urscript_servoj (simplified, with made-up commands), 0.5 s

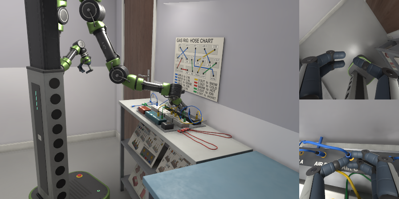R joints 52 18 64 60 -90 31, 546 -545 899, 67 -5 -74, -19 -98 -10, 0, tips 0 -8 128, 12 12 132, -12 1 127. L joints 26 -14 140 27 -109 100, 358 340 1058, 11 33 -94, 48 -84 -24, 16, tips 0 17 130, 12 -16 131, -12 -16 130. Torso joints 744. Base. Camera -692 -1406 1334, 71 66 -24, 69 -72 3
right: servoj([0.9010, 0.3127, 1.1245, 1.0410, -1.5677, 0.5363])
right: rq_move(255)
right: set_thumb([0.000, -0.008, 0.128])
right: set_index([0.012, 0.012, 0.132])
right: set_middle([-0.012, 0.001, 0.127])
left: servoj([0.4498, -0.2482, 2.4518, 0.4738, -1.9091, 1.7489])
left: rq_move(223)
left: set_thumb([0.000, 0.017, 0.130])
left: set_index([0.012, -0.016, 0.131])
left: set_middle([-0.012, -0.016, 0.130])
set_torso([0.744])
set_base([0.000, 0.000, 0.0000])

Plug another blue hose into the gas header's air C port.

right: servoj([0.8805, 0.3186, 1.1440, 0.9667, -1.5738, 0.6035])
right: rq_move(254)
right: set_thumb([0.000, 0.001, 0.123])
right: set_index([0.012, 0.001, 0.126])
right: set_middle([-0.012, 0.000, 0.127])
left: servoj([0.4479, -0.2477, 2.4523, 0.4732, -1.9095, 1.7507])
left: rq_move(222)
left: set_thumb([0.000, 0.018, 0.130])
left: set_middle([-0.012, -0.015, 0.131])
set_base([0.000, 0.000, -0.0001])
